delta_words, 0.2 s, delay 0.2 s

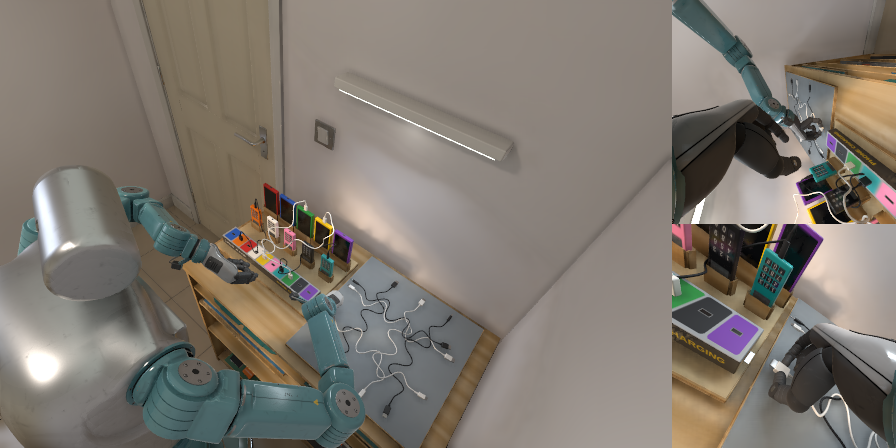R 62 1019 600, -12 99 11, 68 0 74, 4, tips 18 32 107, 18 59 109, 7 43 67. L -170 819 600, 60 61 52, -65 0 76, 16, tips 15 -25 124, 15 -69 125, 6 -44 74. Base. Camera 1843, 6 71 70, 100 -9 0

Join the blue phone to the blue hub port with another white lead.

R left 5 up 21 away 5 tipaway 0 close 4t500508495i503487492m500501496 L right 0t500500500i500500500m500500500 B500500500
